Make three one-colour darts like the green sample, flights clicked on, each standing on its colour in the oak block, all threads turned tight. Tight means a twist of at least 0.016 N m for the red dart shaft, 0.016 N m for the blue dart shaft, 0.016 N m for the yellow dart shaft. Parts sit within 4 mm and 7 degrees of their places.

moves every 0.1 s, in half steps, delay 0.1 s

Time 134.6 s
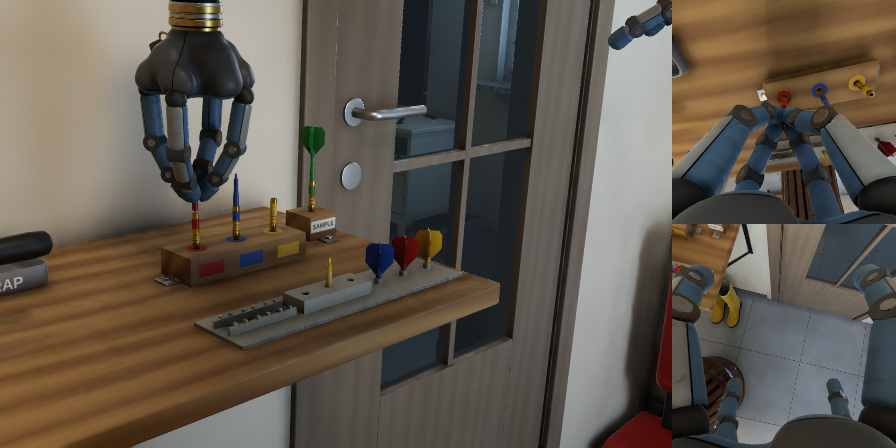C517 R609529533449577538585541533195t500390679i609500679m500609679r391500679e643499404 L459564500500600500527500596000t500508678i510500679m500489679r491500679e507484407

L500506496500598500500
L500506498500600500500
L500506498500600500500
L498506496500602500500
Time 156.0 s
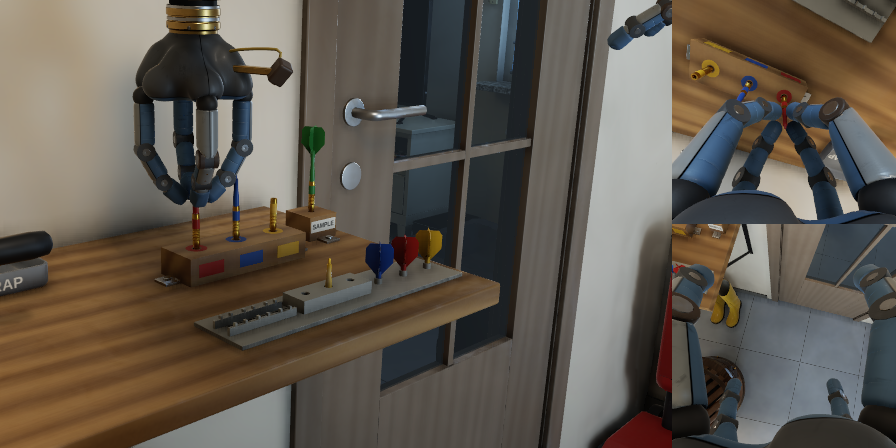C517 R609529533449577538585540533195t500390679i609500679m500609679r391500679e643499404 L459565500501600500547500412015t500517679i517500679m500482679r482500679e497483402

L500498498500404502500
L500498498498404502500
L502498498500402500500
L502498498500402500500
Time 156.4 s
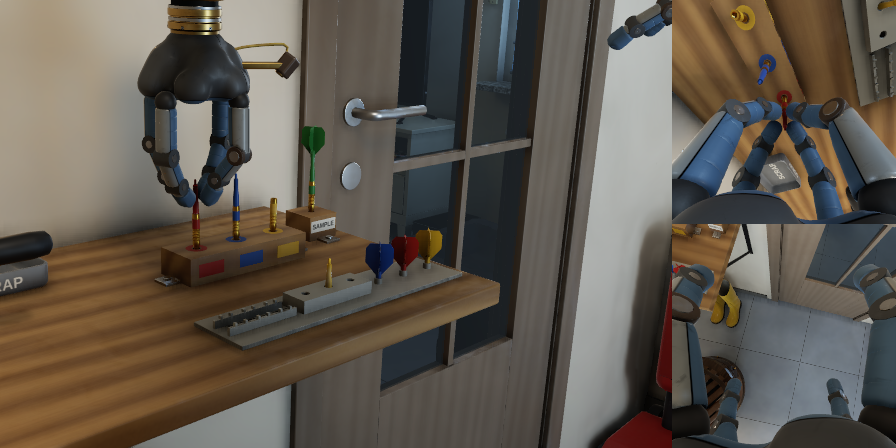C517 R609529533449577538585540533195t500390679i609500679m500609679r391500679e643499404 L459565499500600500594500467015t500517679i517500679m500482679r482500679e501484404

L502498498500404500500
L502498498500404502500e506498508
L502500498500402502500
L498498496500402500500
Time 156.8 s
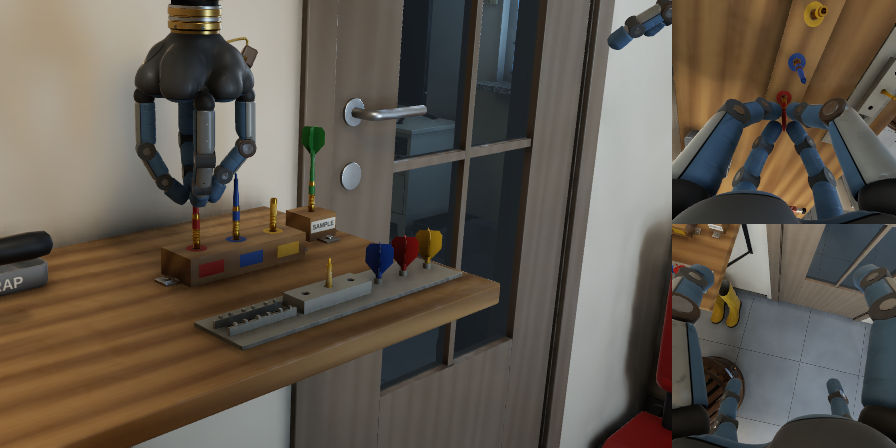C517 R609529533449577538585540533195t500390679i609500679m500609679r391500679e643499404 L459565500500600500592500540015t500517679i517500679m500482679r482500679e504484405

L502498498500404500500
L502498498500404502500
L502498498500412502500
L500498498500448500500
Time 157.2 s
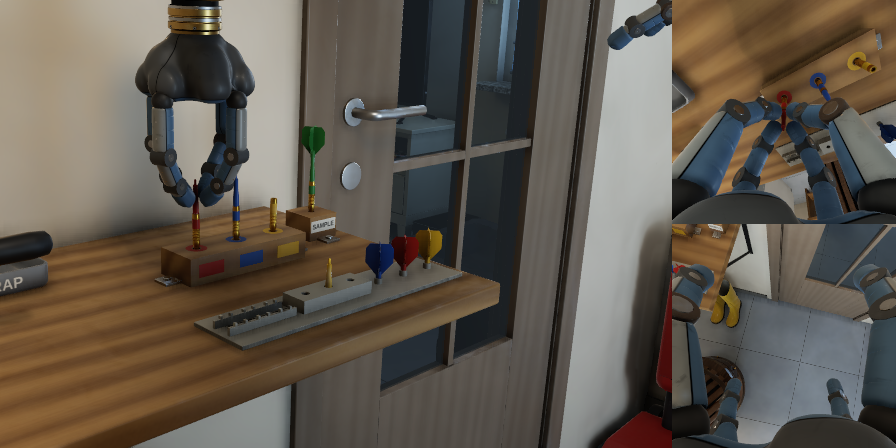C517 R609529533449577538585540533195t500390679i609500679m500609679r391500679e643499404 L459565499500600500532500595015t500517679i517500679m500482679r482500679e508485407

L500498498500484500500
hold
hold
Lt500497500i497500500m500503500r503500500
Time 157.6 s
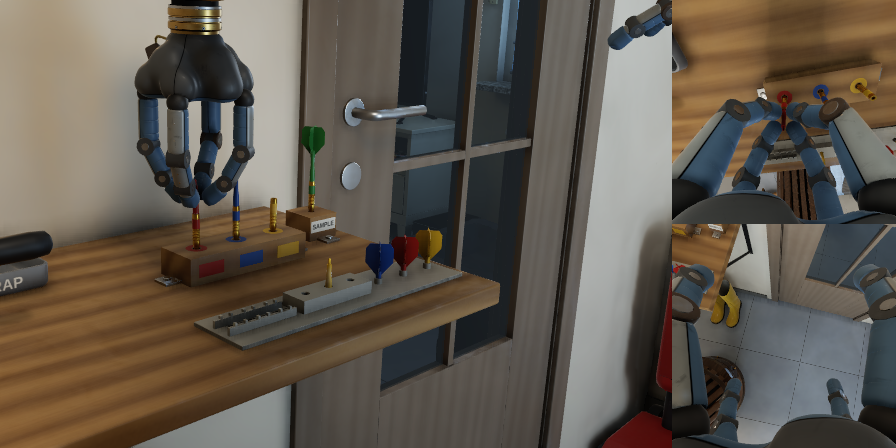C517 R609529533449577538585540533195t500390679i609500679m500609679r391500679e643499404 L459565499500600499518501598015t500517679i517500679m500482679r482500679e508484407

Lt500495500i495500500m500505500r505500500
Lt500495500m500505500
Lt500495500i495500500m500506500r505500500
Lt500495500i495500500m500506500r505500500
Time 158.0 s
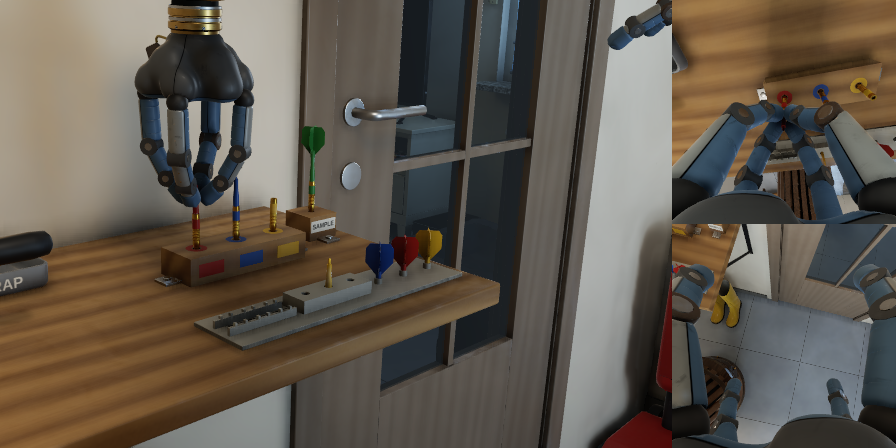C517 R609529533449577538585540533195t500390679i609500679m500609679r391500679e643499404 L459565499500600499518501598006t500512679i513500679m500487679r486500679e508484407

Lt500494500i494500500m500506500r506500500
Lt500499499i494500499m500502499r507500499
Lt500494495i491500494m500511493r509500494
Lt500486490i480500486m500522485r520500486
